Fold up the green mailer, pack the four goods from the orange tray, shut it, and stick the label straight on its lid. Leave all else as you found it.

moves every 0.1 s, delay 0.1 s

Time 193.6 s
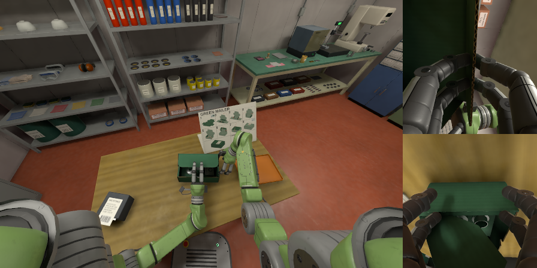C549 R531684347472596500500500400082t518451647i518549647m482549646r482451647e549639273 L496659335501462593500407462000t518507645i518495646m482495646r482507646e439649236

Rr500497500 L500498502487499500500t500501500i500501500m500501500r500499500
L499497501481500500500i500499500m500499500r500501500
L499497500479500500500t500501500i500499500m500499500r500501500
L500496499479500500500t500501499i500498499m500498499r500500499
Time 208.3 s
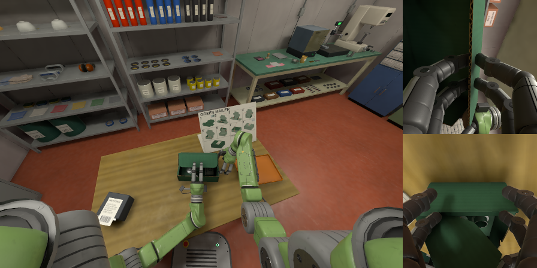C549 R531685348472596501499501400082t518451647i518549647m482549647r482451647e549640273 L495665338503466594500406466000t519512645i518497644m482498645r482512646e443648238

L501502507500500500500
Rr500506501
Rm500502502
hold
Lt500496498i500505498m500507497r500492497
L501503505498500500500t499500500i500501500m500501500r500499500
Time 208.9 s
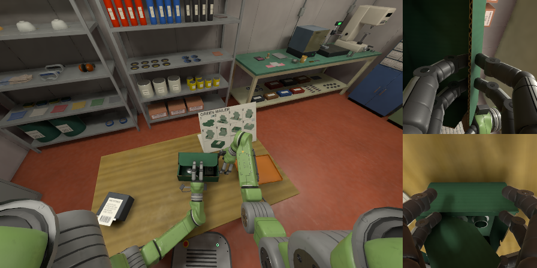C549 R531685348472596501499501400082t518451647i518549647m482549647r482451647e549640273 L495665339503465594500406465000t519512645i518497644m482498645r482512646e443648238

L500505506495499500500t500501500i500499500m500499500r500501500
L500506506492499500500t500501500i500498500m500498500r500501500
L500507504489500500500t500501500i500498500m500498500r500501500
L500507502485500500500t500502500i500497500m500497500r500501500
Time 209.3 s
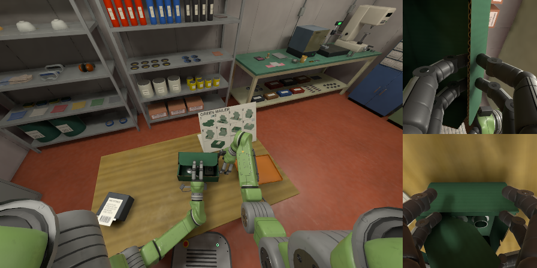C549 R531685348472596501499501400082t518451647i518549647m482549647r482451647e549640273 L495667340502472596500404472004t519515646i518495645m482496646r482516646e442647237

L500506500482500500500t500508500i500486501m500487500r500508500
L500506499480500501500t500516500i500480502m500478501r500515500
L500505498480500501500t500518499i500480501m500479501r500517499
L500504497480500501500t500515499i500487501r500514499
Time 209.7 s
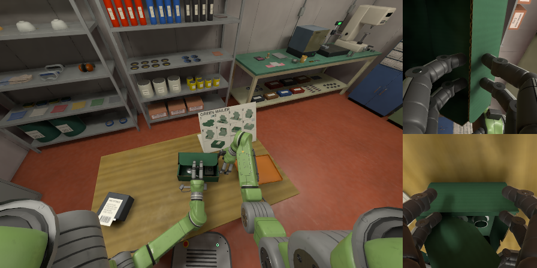C549 R531685348472596501499501400082t518451647i518549647m482549647r482451647e549640273 L495670339502497600501400497031t518528646i518481646m482481646r482528647e436644233

L500504496479500500500t500509499m500493500r500508499
Rm500502501 L500504496479500500500t500502500i500504500m500505499r500500499
L500505496479500501500t500492500i500511498m500512498r500488500
L500506495479500501500t500490500r500486500
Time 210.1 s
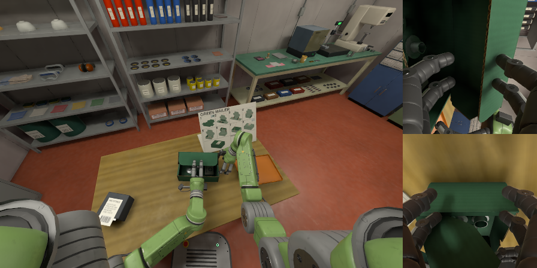C549 R531685348472596501499501400082t518451647i518549647m482549647r482451646e549640273 L495672337502525597501403525049t518539646i518474647m482475646r482540645e433641232

L500507494479500501500i500504499m500503499r500487500
L500507494479500501500t500493500i500501499m500500499r500488499
L500507495478499501500t500498501i500489502m500488502r500498501
L500507495479499501500r500501502
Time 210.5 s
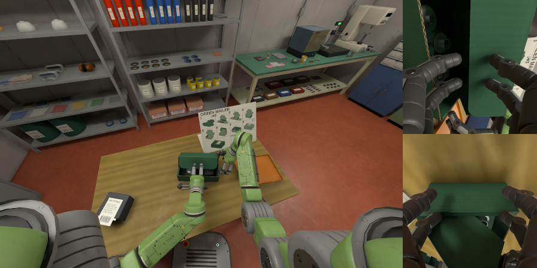C549 R531685348472596501499501400082t518451647i518549647m482549646r482451646e549640273 L495674333502551586502414551031t519528646i518481645m482481645r482526645e435638232

Rm500502502 L500508495480500501500
L500509496483500501500t500502501
L500509498486500500500m500499500r500502500
L500508500490500500500
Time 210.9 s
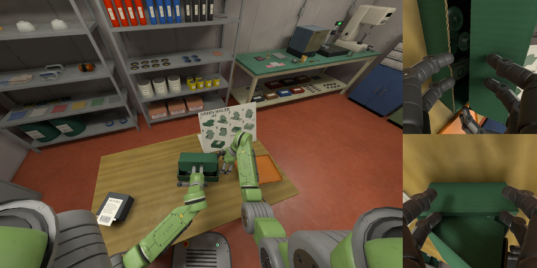C549 R531685348472596501499501400082t518451647i518549647m482549646r482451647e549640273 L495677329501571571502429571041t519528646i518471647m482471647r482528647e439636233

L499506501494500500500
L499504502
Lt500503501
hold
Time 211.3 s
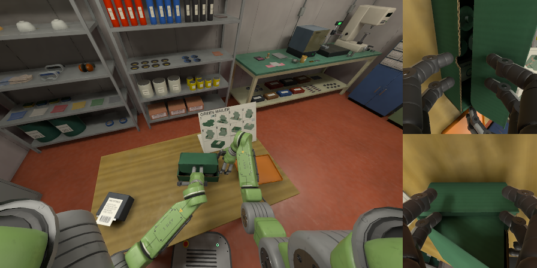C549 R531685348472596501499501400082t518451647i518549647m482549646r482451646e549640273 L495679328502575566502434575041t519528646i518471647m482471647r482529647e440636234

hold
L500506502498500501500t499504502
Rm500502503 L500511500497500501500
L500515499496500500500t499504501
L499517499495500500500
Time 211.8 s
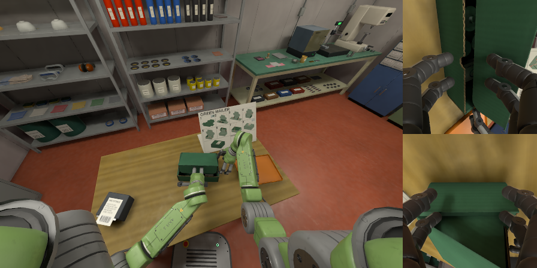C549 R531685348472596501499501400082t518451647i518549647m482549647r482451647e549640273 L496682327502577564503436577041t518529647i518471647m482471647r482529647e440636234

L499518499495500500500t500504500
Rm500502502 L499516500495499500500
L499512501496499500500
Rr500505501 L499506501496500501500
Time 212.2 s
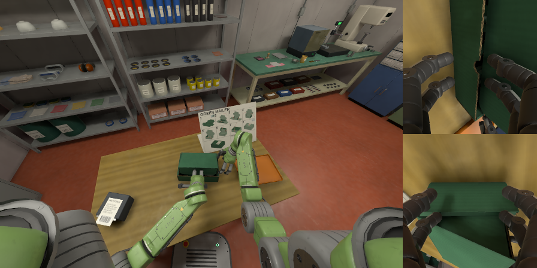C549 R531685348472596500499500400082t518451647i518549647m482549647r482451647e549640273 L495687326502581559502441581043t518530647i518471647m482471647r482529647e441637234

L499500497495500501500r500499500
L499493492493500500500t501502501
Rm500502501 L499482493490500500500
L499472498488500501500r500501500
